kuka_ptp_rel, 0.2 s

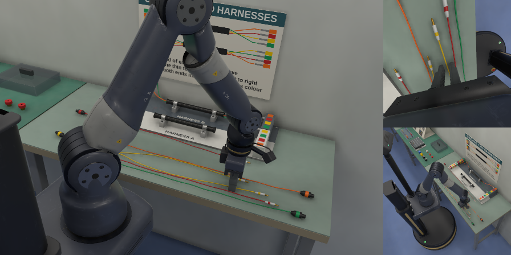R joints 39 37 105 0 38 -139, 353 -238 12, -1 0 -100, -98 -18 1, 14. Torso joints 456. Base. Camera -381 -430 691, 76 34 -55, 44 -89 6

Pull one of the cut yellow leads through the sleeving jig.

PTP_REL {A1 -0.05, A2 0.17, A3 0.11, A4 -0.29, A5 -0.42, A6 0.03}
GRIP(14.4)
